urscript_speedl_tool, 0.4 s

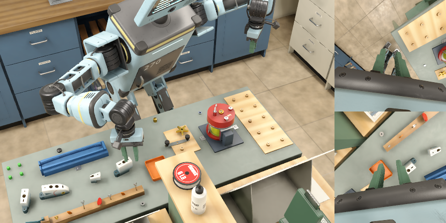R -156 1248 1002, 8 99 -15, -100 8 3, 28. L 363 1203 1588, 0 100 0, -40 0 -92, 23. Base. Camera 1424, -1 71 70, 100 2 0

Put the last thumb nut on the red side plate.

speedl(in_tool([0.114, -0.034, 0.189, 0.02, 0.06, -1.16]), a=5) # right
rq_move(189) # right
speedl(in_tool([0.000, 0.000, 0.000, 0.00, 0.00, 0.00]), a=5) # left
rq_move(202) # left
set_base([0.000, 0.000, 0.000])
